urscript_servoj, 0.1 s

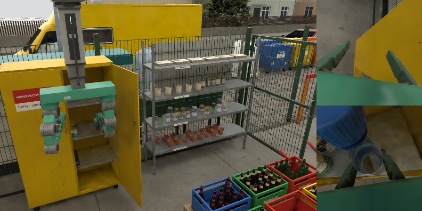R joints 0 -5 18 84 20 -53 6, 627 -212 989, 78 9 -62, 11 -99 0, 58. L joints -17 -54 39 129 94 121 -127, 300 317 1124, 36 61 -71, 93 -13 36, 104. Torso joints 457. Base. Camera -2101 164 2238, 86 -36 -36, -39 -92 0
servoj([-0.0078, -0.0860, 0.3176, 1.4649, 0.3571, -0.9318, 0.1063]) # right
rq_move(114) # right
servoj([-0.3024, -0.9357, 0.6733, 2.2501, 1.6416, 2.1193, -2.2199]) # left
rq_move(0) # left
set_torso([0.457])
set_base([0.000, 0.000, 0.0000])

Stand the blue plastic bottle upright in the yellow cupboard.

servoj([-0.0063, 0.0755, 0.2758, 1.2890, 0.3656, -0.8689, 0.0524]) # right
rq_move(124) # right
servoj([-0.3018, -0.9351, 0.6737, 2.2492, 1.6418, 2.1199, -2.2204]) # left
